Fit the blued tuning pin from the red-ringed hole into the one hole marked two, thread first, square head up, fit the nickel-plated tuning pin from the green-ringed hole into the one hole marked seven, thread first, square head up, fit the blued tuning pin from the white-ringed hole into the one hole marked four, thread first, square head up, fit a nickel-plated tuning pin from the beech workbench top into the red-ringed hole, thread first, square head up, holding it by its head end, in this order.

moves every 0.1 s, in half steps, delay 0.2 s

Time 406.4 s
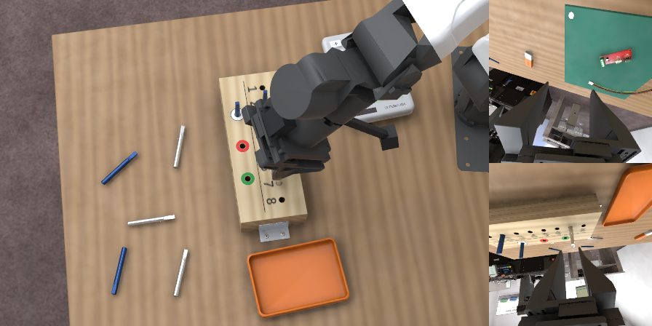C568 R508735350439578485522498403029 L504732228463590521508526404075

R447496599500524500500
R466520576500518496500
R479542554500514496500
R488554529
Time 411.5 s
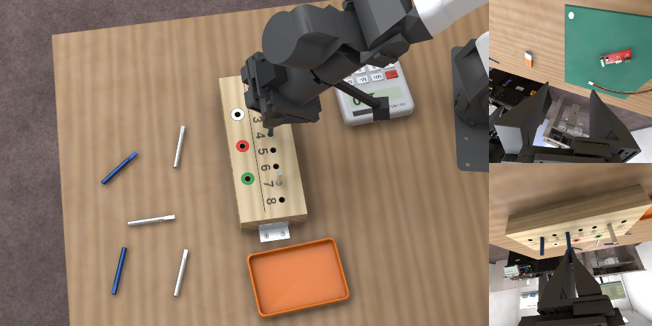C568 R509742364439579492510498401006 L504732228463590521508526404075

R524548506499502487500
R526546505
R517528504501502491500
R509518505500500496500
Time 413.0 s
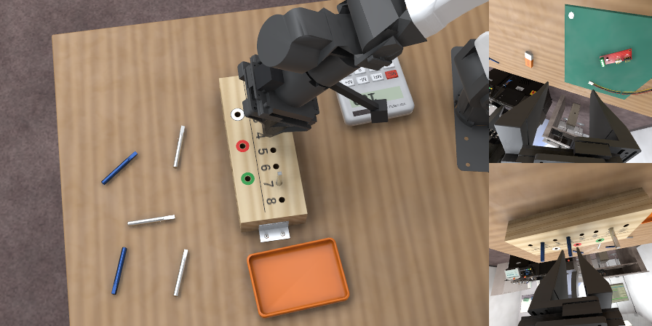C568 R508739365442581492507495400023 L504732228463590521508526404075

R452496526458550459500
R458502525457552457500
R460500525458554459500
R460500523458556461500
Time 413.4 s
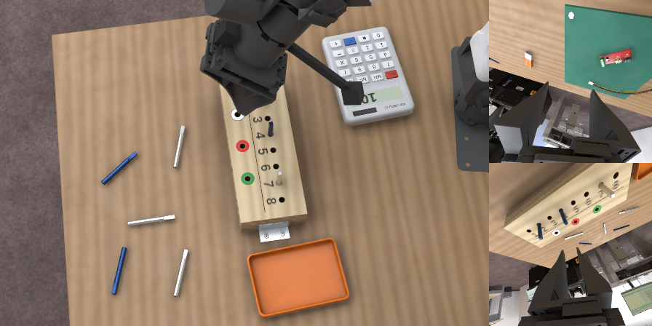C568 R499734369457589486476474406023 L504732228463590521508526404075

R461504522459558458500
R463508521461558457500
R463514521463558457500
R465516520464558458500
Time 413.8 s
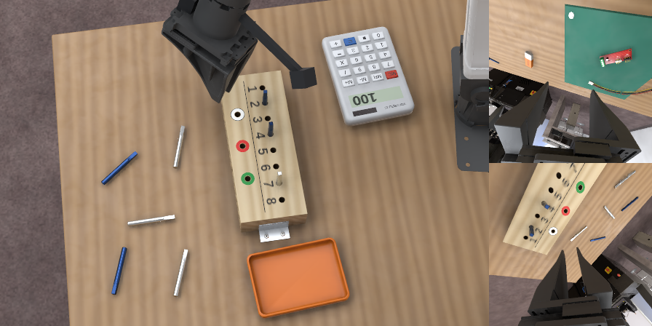C568 R492734373474593475438464430023 L504732228463590521508526404075

R464522519464560458500
R465526516466560458500
R469534515466558460500
R473538513470552463500
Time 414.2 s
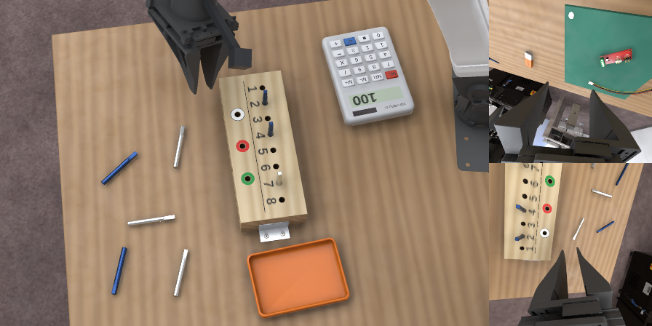C568 R486737376488592462410474466023 L504732228463590521508526404075

R477538512473546466500
R478534511478538472500
R482528509484528483500
R484522509489518489500
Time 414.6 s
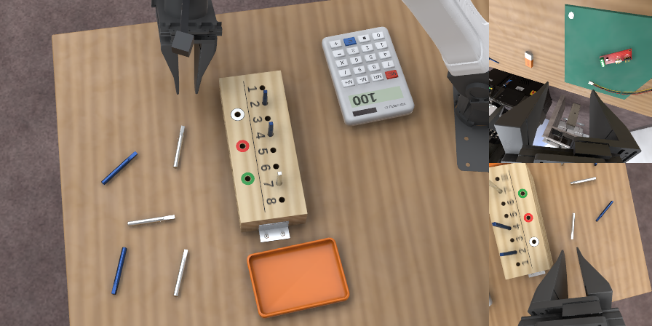C568 R481744378494586449400494500023 L504732228463590521508526404075

R490516506493510494500
R493512503495506498500
hold
hold
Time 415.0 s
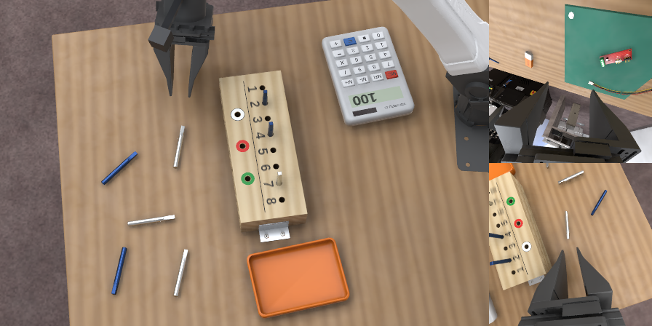C568 R480747379495584446400500510023 L504732228463590521508526404075

R501508487497502497500
R503512471
R505520455499502496500
R504524440499500496500
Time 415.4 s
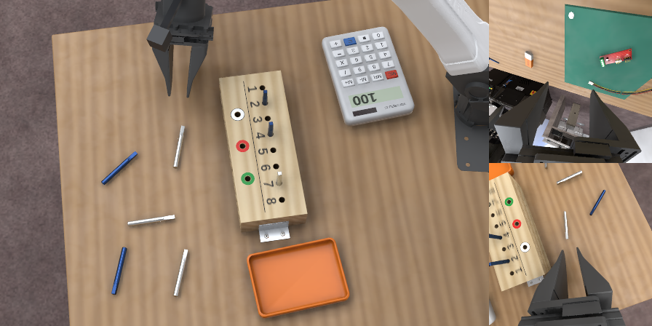C568 R479747378495584445401500510023 L504732228463590521508526404075

R500524442499498496500
R497526456497500499500
R497526475497500499500
R501528487
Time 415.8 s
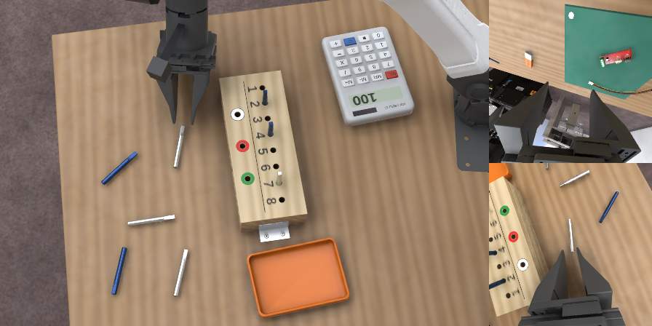C568 R480754369498583445401505510023 L504732228463590521508526404075

R503526492
R503530492
hold
hold
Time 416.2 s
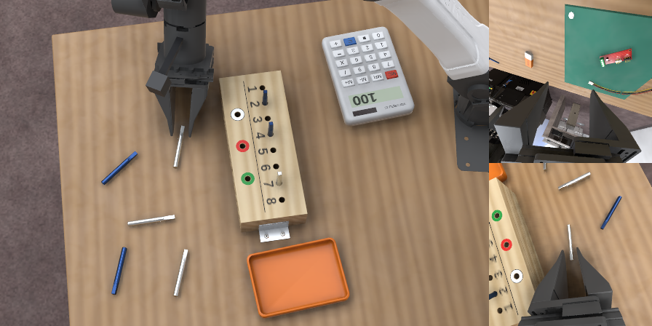C568 R480757367497583445401503510023 L504732228463590521508526404075

R505520491499502496477
hold
hold
R504520494
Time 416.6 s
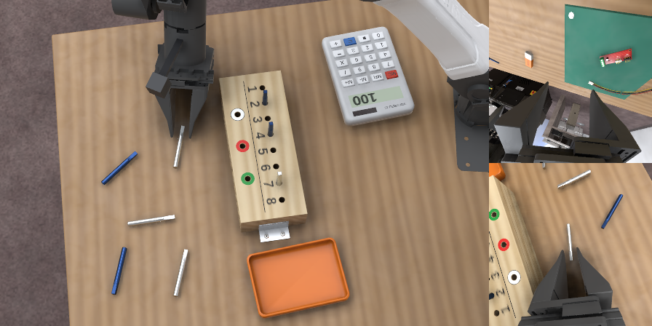C568 R480757367497583444401503510006 L504732228463590521508526404075

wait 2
R502494499
R501468504501498502500
R500446504500486517500
R495430504500470537500
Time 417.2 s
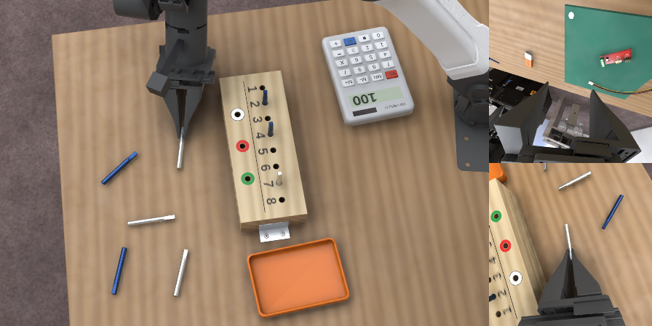C568 R481756367498582443401505511005 L504732228463590521508526404075

R490422502500456554500
R487422501499450563500
R490430497500446565500
R495440493501446562500
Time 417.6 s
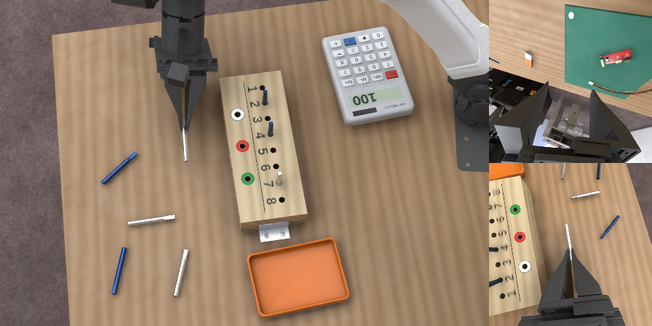C568 R480747367492581442403480485005 L504732228463590521508526404075

R499444496504446563500
R500446496506446562500
R503448492506446562500
R507454491506446562500
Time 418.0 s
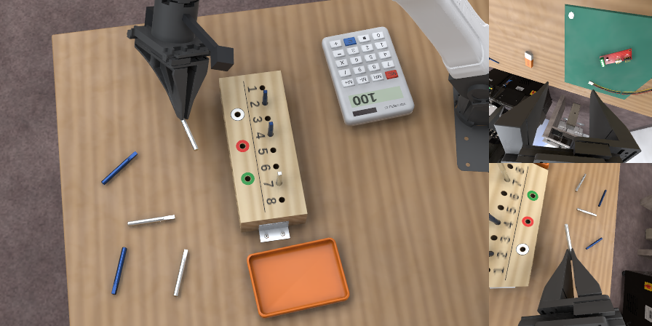C568 R481740367484578439427449454005 L504732228463590521508526404075

R508456488506446562500
R514458488508448563500
R520462485510448563500
R523468487510450563500
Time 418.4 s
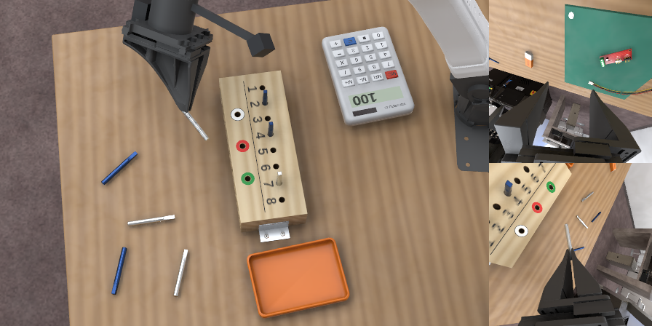C568 R483734366476573436470432433005 L504732228463590521508526404075

R523472487510450563500
R526474485512450562500
R530476484513450564500
R534480482514452566500
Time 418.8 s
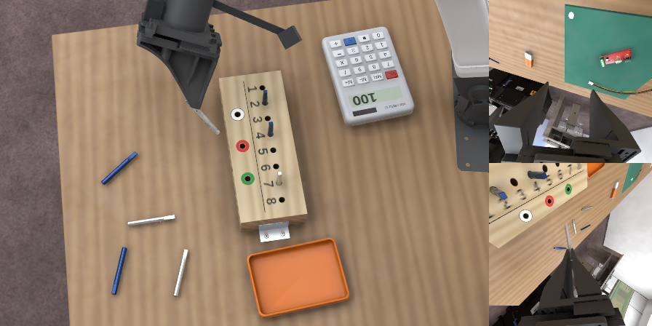C568 R487730365470568433519435426005 L504732228463590521508526404075

R534486482515452565500
R534488482515454565500
R536492481515454565500
R539494480516456562500
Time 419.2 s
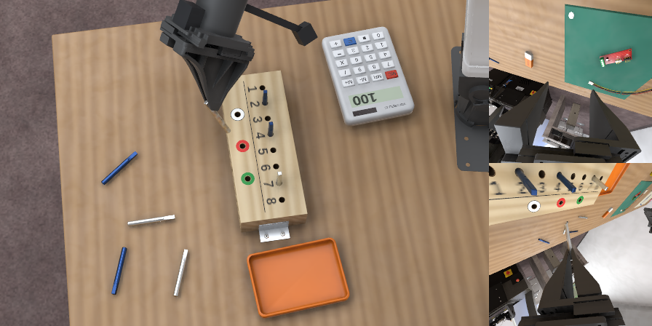C568 R493729363465562430562459433005 L504732228463590521508526404075

R539498480515460559500
R534502482514468550500
R527512487509476537500
R517518489505484524500
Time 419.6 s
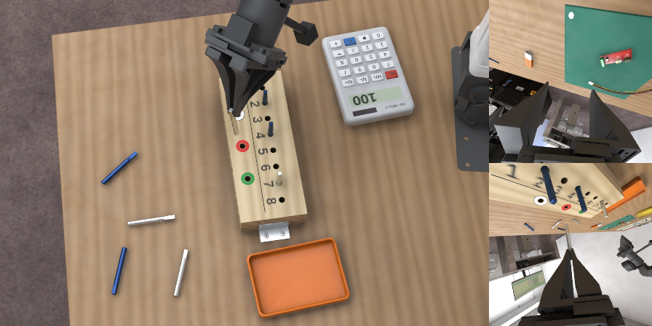C568 R500729361461556427586493449005 L504732228463590521508526404075

R510524492500490511500
R506522493498494501500
R502516495
R499516496497498497500
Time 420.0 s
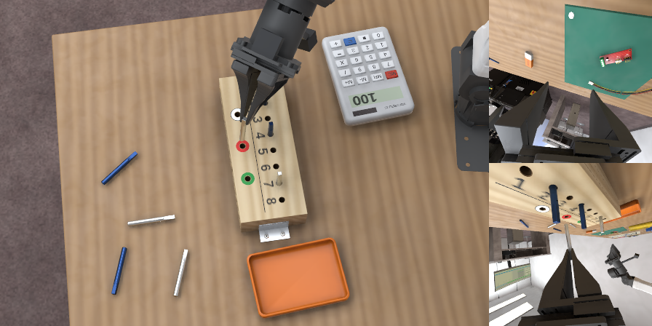C568 R502733360461554426589501454005 L504732228463590521508526404075

hold
hold
hold
R500506494495498498500
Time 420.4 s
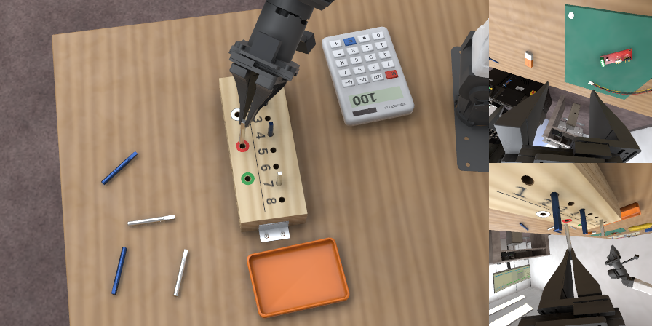C568 R502735360462555426589500454005 L504732228463590521508526404075

hold
R499508492495498498500
R498510494497498497500
R499514496496498495500
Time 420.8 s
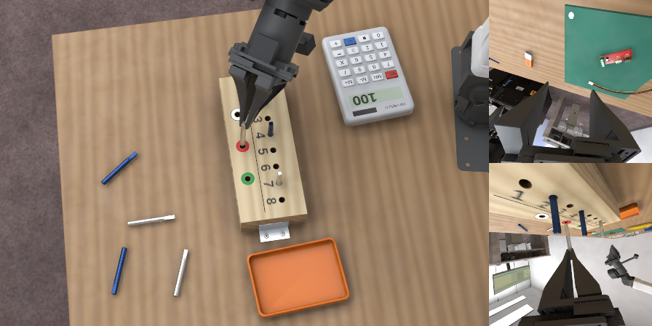C568 R502736360463554425589499455005 L504732228463590521508526404075

R501516497495500493500
R504518499499500492500
R507520501500500489500
R508518503
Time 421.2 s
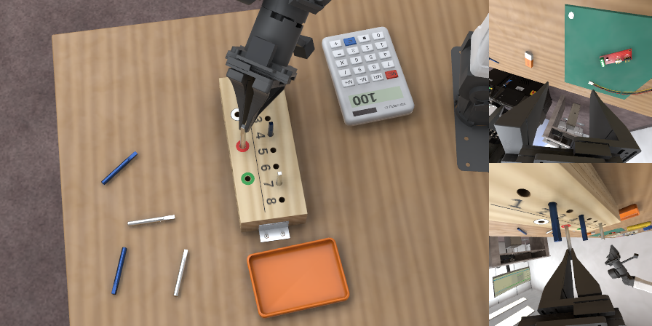C568 R502738360464555424589496455005 L504732228463590521508526404075

R509514501501502491500
hold
hold
R507522501501500493500
R509532501504500494500
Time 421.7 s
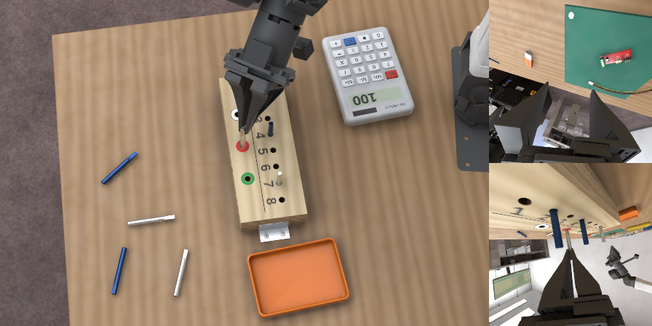C568 R502739360465555424589495455005 L504732228463590521508526404075

R510542503506500493500
R512546502507500491500
R514546503506500489500
R515542505
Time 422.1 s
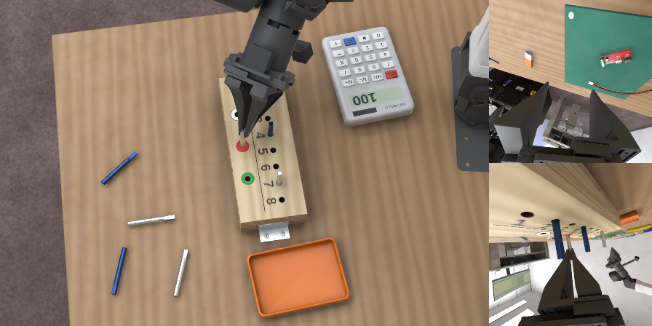C568 R502743360466556425589495455005 L504732228463590521508526404075

R510526504504500494500
R504520500501500497500
R505518502501500497500
R504518500
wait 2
R503514501501500497511
R502504499
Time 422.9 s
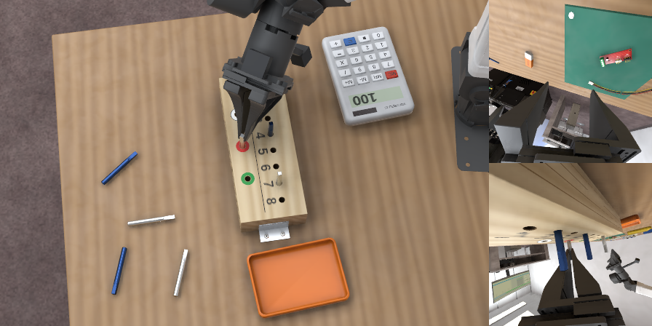C568 R501744360466556425589495455005 L504732228463590521508526404075

R501484502500500500500
R499460503501500502500
R501426504505504502500
R509400507510508503500
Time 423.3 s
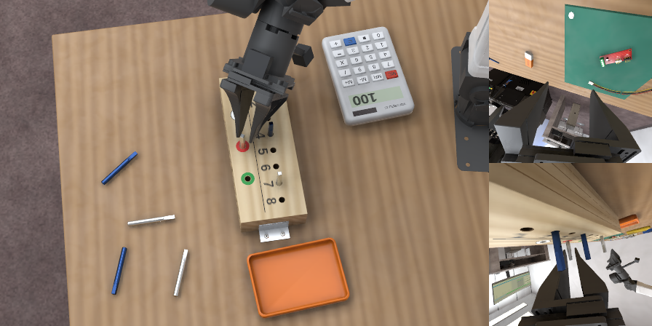C568 R502743360467557425589492455016 L504732228463590521508526404075

R530400511516516498500
R550416512521520494500
R556436512522522489500
R550448512518520491500
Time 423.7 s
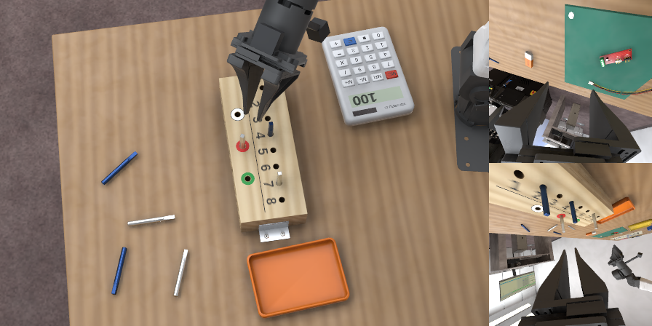C568 R507727362462564433585495448016 L504732228463590521508526404075

R539460510515516494500
R528468506511510496500
R516476502
hold
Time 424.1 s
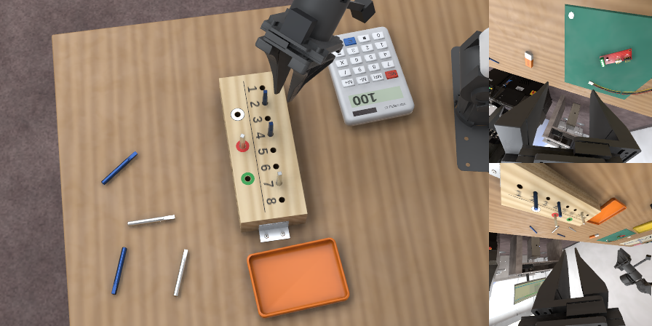C568 R515720364459572443579496439016 L504732228463590521508526404075

hold
hold
hold
hold
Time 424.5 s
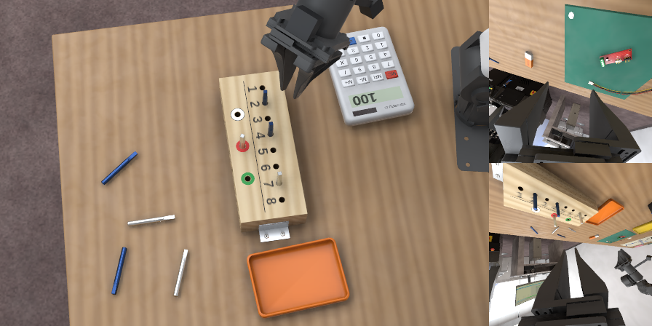C568 R516719364460572444579496439016 L504732228463590521508526404075

hold
hold
hold
hold
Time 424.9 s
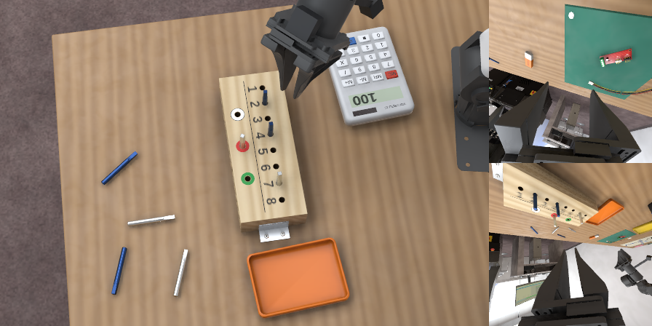C568 R516719364460572444579496439016 L504732228463590521508526404075

hold
hold
hold
hold
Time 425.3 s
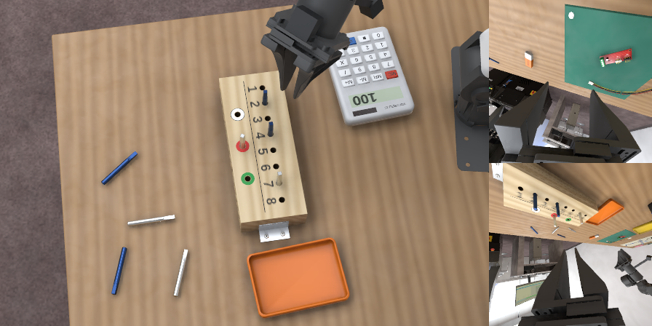C568 R516719364460572444579496439016 L504732228463590521508526404075

done
